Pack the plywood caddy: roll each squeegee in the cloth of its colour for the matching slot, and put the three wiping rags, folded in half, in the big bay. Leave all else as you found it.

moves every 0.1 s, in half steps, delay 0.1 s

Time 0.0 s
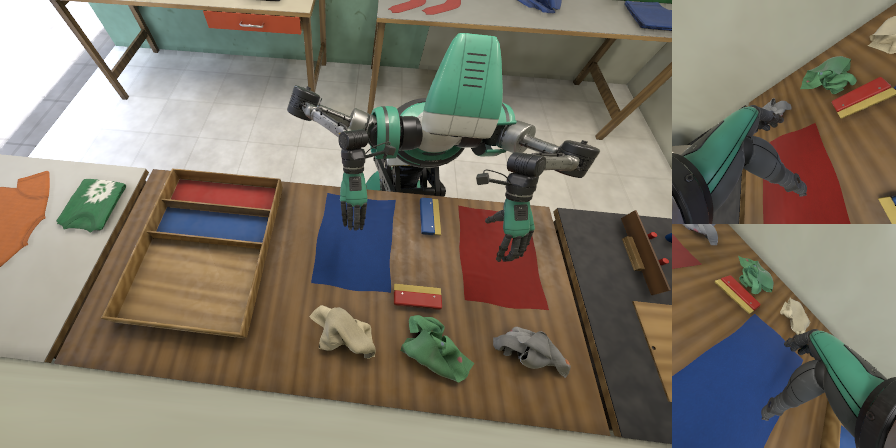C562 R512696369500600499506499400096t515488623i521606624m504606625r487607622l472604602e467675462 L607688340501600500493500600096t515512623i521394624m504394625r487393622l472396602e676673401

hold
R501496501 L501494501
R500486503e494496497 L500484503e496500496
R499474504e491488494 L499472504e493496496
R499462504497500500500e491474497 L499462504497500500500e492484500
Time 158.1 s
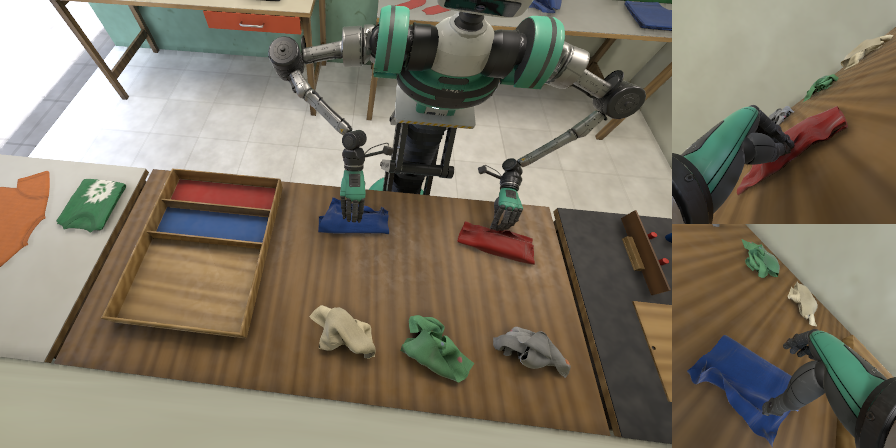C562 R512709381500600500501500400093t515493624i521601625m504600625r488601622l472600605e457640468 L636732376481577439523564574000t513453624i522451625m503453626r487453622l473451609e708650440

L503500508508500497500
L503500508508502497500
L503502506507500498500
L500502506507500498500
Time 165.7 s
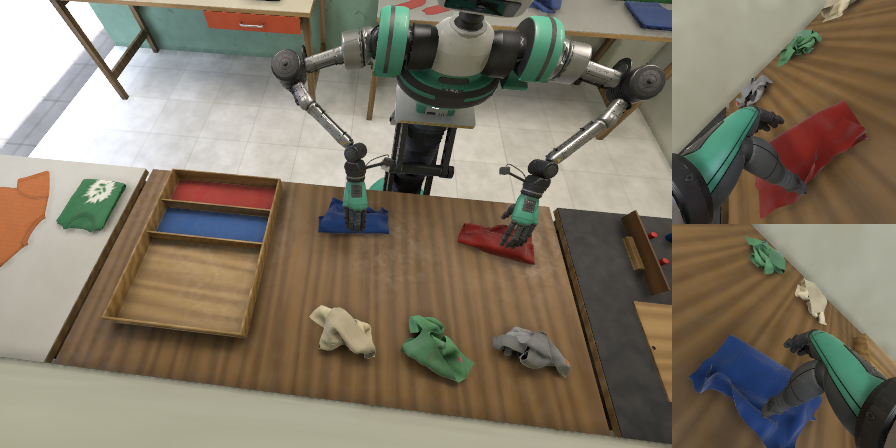C562 R515721379503600499501499400096t515490624i521604625m504603625r487604622l472602604e459646464 L638723366495600492530509595096t515511623i521397625m504395626r487395621l472396603e710640439

R500512500 L500504477510502498500
R500510500 L498504479507502498500
R500508500 L500504483507500498500e493500479
R500506500 L500504486507500498500e494502483
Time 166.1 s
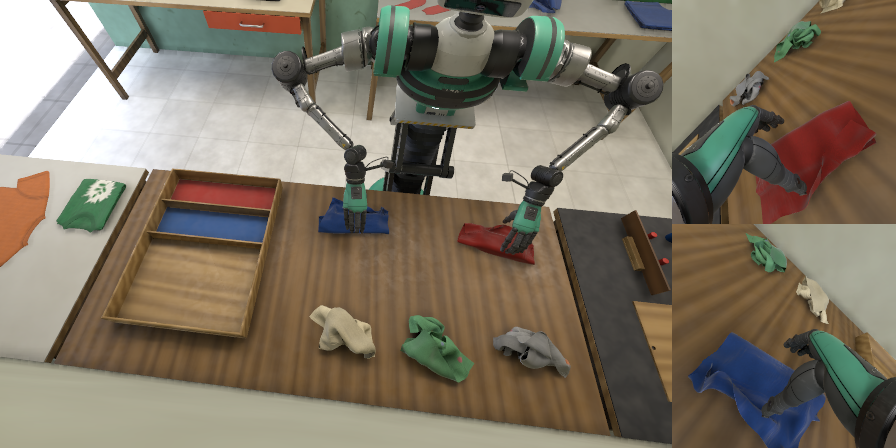C562 R516723378503600499501499400096t515490624i521604625m504603625r487604622l472602604e459647464 L638724362496600498530503595096t515511623i521397625m504395626r487395621l472396603e708641435

R500506500 L500502489e496500487
Le497502494
hold
L501500501
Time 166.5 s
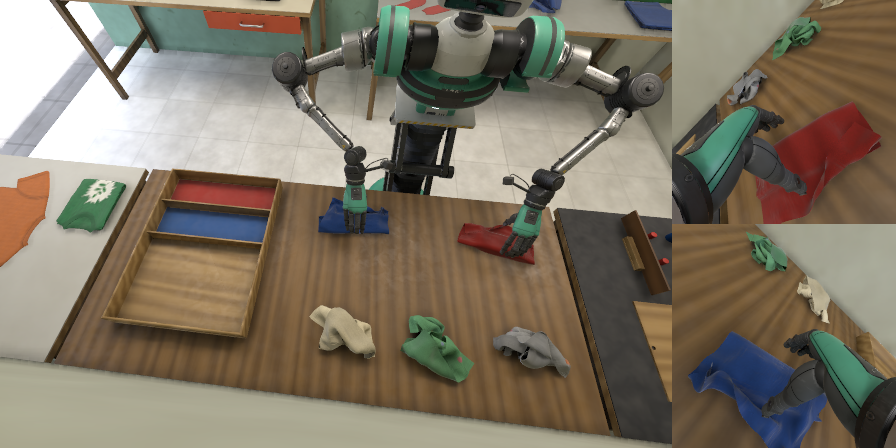C562 R516724378503600499501499400096t515490624i521604625m504603625r487604622l472602604e459648464 L638725360496600500531501595096t515511623i521397625m504395626r487395621l472396603e707641433

hold
hold
R500502500 L500502500
R499506501 L500506500
R500512503 L500512500
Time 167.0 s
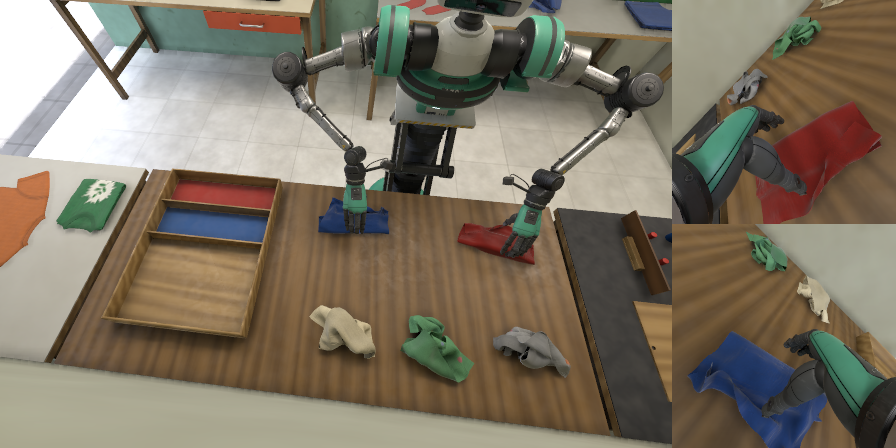C562 R515724378503600499501499400096t515490624i521604625m504603625r487604622l472602604e459648464 L638725360496600500530501595096t515511623i521397625m504395626r487395621l472396603e707642433

R501516501 L500516500
R501520501 L501520499
R499522501 L500524497
R500524503 L499526499
